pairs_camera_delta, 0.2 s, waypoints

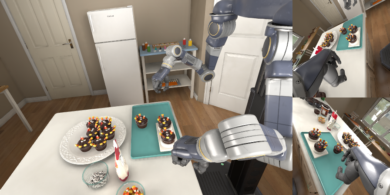R 86 -27 884, 8 92 39, -79 29 -54, 9, tips 18 30 106, 17 65 108, 6 43 74, -10 40 66, -21 39 59. L 130 200 475, 9 85 52, 62 36 -70, 9, tips 18 -30 106, 18 -65 108, 7 -43 74, -10 -40 66, -22 -39 59. Base. Camera 575, -10 -85 -52

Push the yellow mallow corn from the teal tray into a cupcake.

R: position x=+2 y=-26 z=+32 rotation rx=+2.5 ry=-5.9 rz=-4.3 thumb thumb_x=+0 thumb_y=+0 thumb_z=+0 index index_x=+0 index_y=+0 index_z=+0 middle middle_x=+0 middle_y=+0 middle_z=+0 ring ring_x=+0 ring_y=+0 ring_z=+0 little little_x=+1 little_y=+0 little_z=+0 | L: grip=+1 thumb thumb_x=+0 thumb_y=+0 thumb_z=+0 index index_x=+0 index_y=+0 index_z=+0 middle middle_x=+0 middle_y=+0 middle_z=+0 ring ring_x=+0 ring_y=+0 ring_z=+0 little little_x=+1 little_y=+0 little_z=+0 | base forward=+0 left=+0 turn_left=+0.0
